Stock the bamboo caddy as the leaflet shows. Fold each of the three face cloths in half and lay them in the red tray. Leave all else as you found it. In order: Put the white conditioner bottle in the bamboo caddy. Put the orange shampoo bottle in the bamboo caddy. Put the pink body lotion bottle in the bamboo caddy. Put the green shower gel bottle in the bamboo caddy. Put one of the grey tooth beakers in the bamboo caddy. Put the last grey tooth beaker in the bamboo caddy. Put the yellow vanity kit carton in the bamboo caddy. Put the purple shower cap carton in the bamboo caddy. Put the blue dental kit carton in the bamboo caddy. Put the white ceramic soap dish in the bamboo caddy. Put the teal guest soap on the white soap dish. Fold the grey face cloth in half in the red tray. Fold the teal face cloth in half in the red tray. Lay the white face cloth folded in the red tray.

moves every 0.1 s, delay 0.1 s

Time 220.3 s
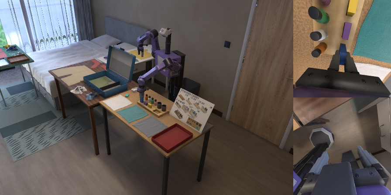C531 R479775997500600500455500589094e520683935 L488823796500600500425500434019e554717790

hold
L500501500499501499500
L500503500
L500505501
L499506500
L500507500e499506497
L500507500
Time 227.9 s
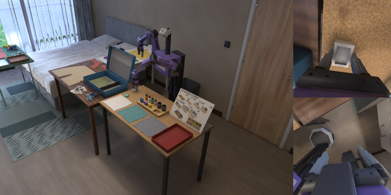C531 R479775998500600500455500589094e520683935 L465839871499600500566500425054e517727838

L500500500500500500495
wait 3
L501493499
L502485498
L503474496500501500500
L505467491500503500500
L510465479500508500500
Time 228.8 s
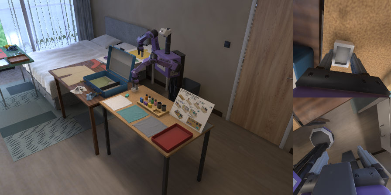C531 R479775998500600500455500589094e520683935 L465834870499600500566500425054e519724837

L516467466500514499500
L520472456500518499500e525478457
L522475450500521499500
L523478447500522500500
L523479447500523500500
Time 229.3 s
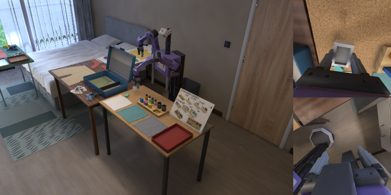C531 R479775997500600500455500589094e520683935 L472822855500600500548500412054e527714825

L523479447500523500500
L523479447500523499500e537495454
L523480447500523499500e539498455
L524481447499523499500e541501457
L525483446499522500500
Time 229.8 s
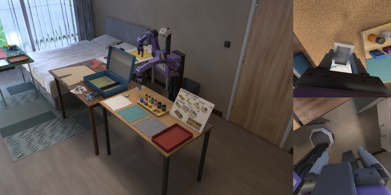C531 R479775998500600500455500589094e520683935 L481813834500600501518501402054e542710806

L526485446499522500500
L527488446500521499500
L529491446500520499500e546512468
L530495446500519499500e547515470
L531498446499518500500e547518473
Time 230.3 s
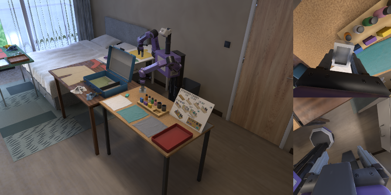C531 R479775998500600500455500589094e520683935 L491808812500600501489501401054e560711791

L531500446499518500500e547520476
L531500447499518500500e547523479
L532500447500518499500
L532501447500518499500
L532500447500518499500
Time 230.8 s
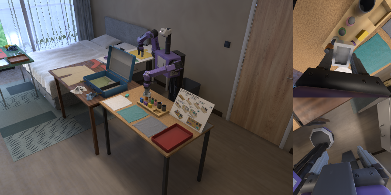C531 R479775997500600500455500589094e520683935 L504807791500600501464501407054e579720781

L532500447499518500500
L532501447499518500500e539531493
L532501447499518499500e535534494
L532501446499517499500e532535496
L532501447500517499500e528533498
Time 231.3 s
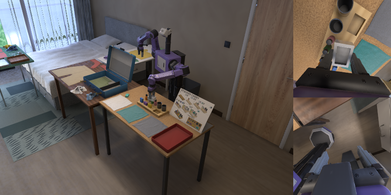C531 R479775997500600500455500589094e520683935 L516807770500600501442500419054e596731777

L531505447500517500500e524530500
L530511451500516500500
L523526462499513499500
L516541476499508499500
L508548488
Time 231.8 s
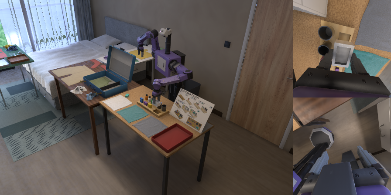C531 R479775997500600500455500589094e520683935 L527812751500600501426500433054e606743777

L503546495
L502538498
L501529499
L501517499
hold
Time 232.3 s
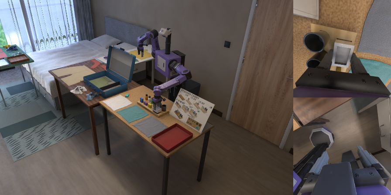C531 R479775997500600500455500589094e520683935 L528829749500600501424501435054e602743776

L500502500
hold
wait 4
L500500501
L500502501500501500500
L500504501
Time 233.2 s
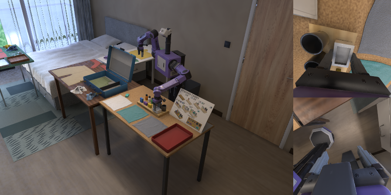C531 R479775997500600500455500589094e520683935 L528830749500600500424500434054e601743776

L500506500
L500506500
L500506500
L500506500
L500507500
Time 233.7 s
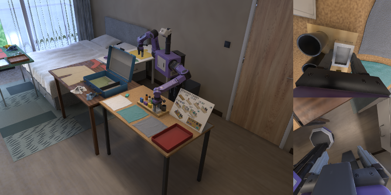C531 R479775997500600500455500589094e520683935 L528832749500600500424500435054e600743776

L500507500
L500507500
L500506500
L500506500
L500506501
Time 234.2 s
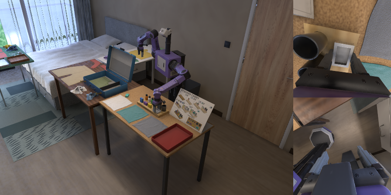C531 R479775997500600500455500589094e520683935 L528835749500600500424500435054e598742775

L500505501
L500503500
L500499500
hold
hold
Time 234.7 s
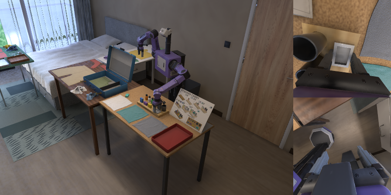C531 R479775998500600500455500589094e520683935 L528837749500600500424500435054e597742775

hold
hold
hold
L500500500500500500510
L500500500500500500509
hold
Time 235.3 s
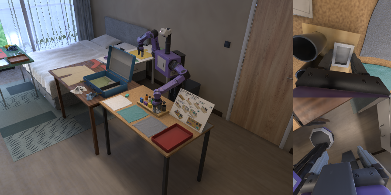C531 R479775997500600500455500589094e520683935 L528837749500600500424500435064e598742775

hold
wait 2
L500493501
L500486501
L500475501
L500467500
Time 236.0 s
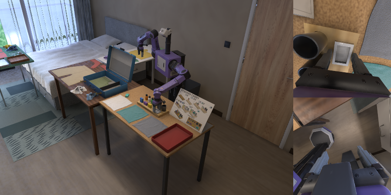C531 R479775997500600500455500589094e520683935 L528834749500600500424500435063e598742775

L499457501
L497451503
L489456513500503500500
L479466523500506500500e490485500
L469480533500509500500
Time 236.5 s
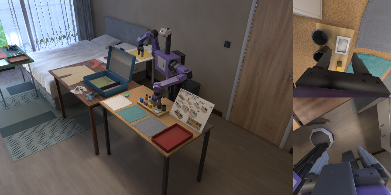C531 R479775997500600500455500589094e520683935 L527817751500600500423500436063e604742777

L464491538500511499500
L461497541500512500500
L460500542500512500500
L460500543500512500500
L460501543500512500500e457484504
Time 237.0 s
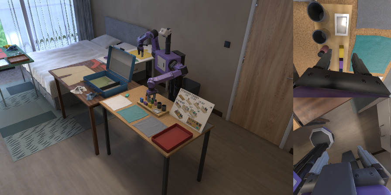C531 R479775997500600500455500589094e520683935 L512814766501600500414500449063e592731777

L459500543500512501500
L459500543501512501500
L459500543501512501500
L460501543501512501497
L460501543500512501500e456496513
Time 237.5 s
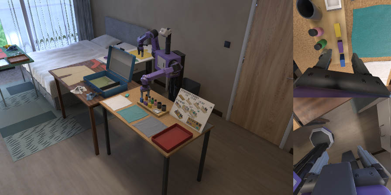C531 R479775997500600500455500589094e520683935 L496814783501600500407500464063e574725779

L460501542500512501500
L460502542500512500500
L460503542500512500500
L460506542500512500500
L460508542500512501500e458509521
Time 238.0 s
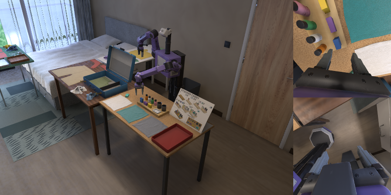C531 R479775997500600500455500589094e520683935 L479815800501600499402501480060e555724786

L461510542500512501500e460513522
L461512542501512501500
L462513541501512501500
L461513541500512501500
L461513541500512501500
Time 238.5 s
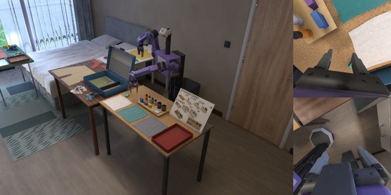C531 R479775997500600500455500589094e521683934 L463819817500600500400500497060e538728796

L461514541500512500500
L462514541500512500500
L463516539500512501500e468530537
L467523534500510501500
L474532527500508501500
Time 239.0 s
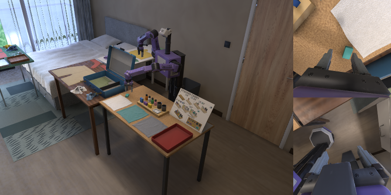C531 R479775998500600500455500589094e521683934 L448825834501600500401501514060e523737810

L483539516
L491540507
L497535501
L499527499
L500516499
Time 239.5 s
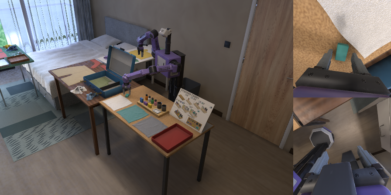C531 R479775998500600500455500589094e521683934 L442839840500600500402500519060e517751821

hold
hold
hold
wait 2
L500500499500501500500
hold
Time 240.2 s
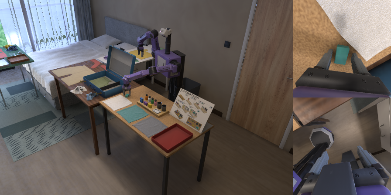C531 R479775997500600500455500589094e520683935 L442842840500600500402500519060e517753821

L500500500
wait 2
L500500500500500500497
hold
L500500500500500500497
hold
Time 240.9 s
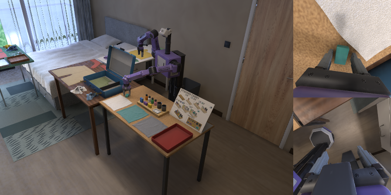C531 R479775998500600500455500589094e520683935 L442842840500600500402500520057e517753821

L501500500500500500497
hold
L500500500500500500497
hold
L500500500500500500497
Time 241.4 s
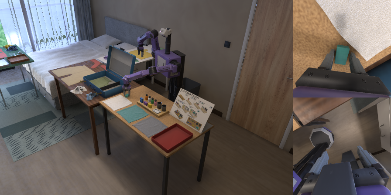C531 R479775998500600500455500589094e520683935 L442842840500600500402500520048e517753821

hold
L500500500500500500497
hold
L500500500500500500497
hold
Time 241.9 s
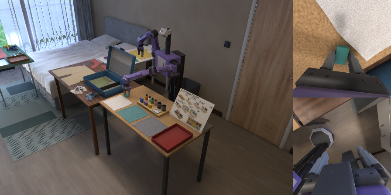C531 R479775998500600500455500589094e520683935 L442843840500600500402500520042e517753822

L500500500500500500497
hold
L500499500500500500497
hold
hold
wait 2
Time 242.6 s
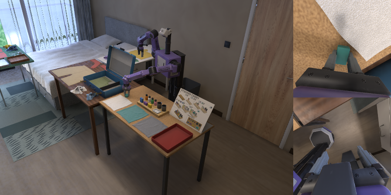C531 R479775998500600500455500589094e520683935 L442842840500600500402500520036e517753822

hold
L501494499
L502486499
L504476497500499500500
L508468494500498500500e508476483
L516465485500494500500
L524465476500490500500
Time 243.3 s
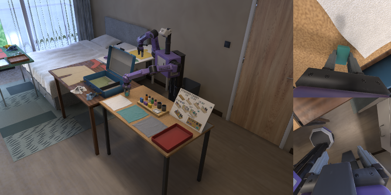C531 R479775998500600500455500589094e520683935 L443836839500600500402500520036e518748819

L530469468500487500500
L534472463500485500500
L536474461501484500500e533471463
L537475461501484499500
L537476460501484499500
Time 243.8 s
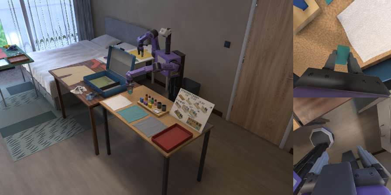C531 R479775997500600500455500589094e520683935 L455824827499600499400499503036e528734805

L537477460500484499500
L537480460500484499500
L538483459500485499500
L540487458500486499500e542489475
L541491457500488500500
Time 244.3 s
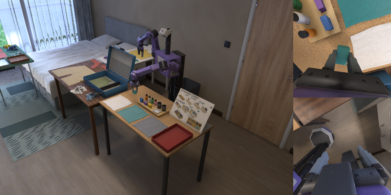C531 R479775998500600500455500589094e520683935 L469815811499600500402499481036e544724793

L541496457500489500500
L541499457500490499500
L541500458500490499500
L541500458500490499500e544505483
L541500458500490499500
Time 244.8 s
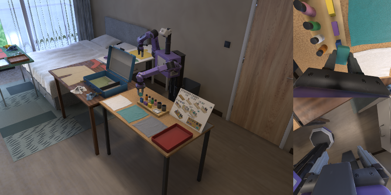C531 R479775997500600500455500589094e520683935 L486813793499600500406499466036e562722784

L542500458500490499500
L542500458500490500500
L541500458500490500500
L541500458500490500500e544516492
L541500458500490499500e543520493
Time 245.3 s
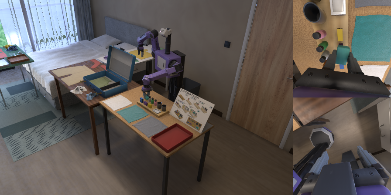C531 R479775997500600500455500589094e520683935 L502812776499600500412499453036e580726779

L541501458500490499500
L541501458500491499500
L541502458499491499500
L540504459499491499500
L534516465499492499500
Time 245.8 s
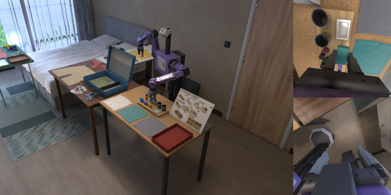C531 R479775997500600500455500589094e520683935 L519813759499600500419500441036e598735777

L527529472500493500500
L516539483
L508541491
L503534497e489501497
L501526499e491499498
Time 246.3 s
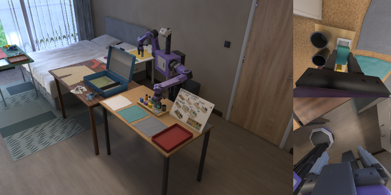C531 R479775997500600500455500589094e520683935 L529824749499600501424500435036e604742776

L500516500e493502498
hold
hold
hold
hold
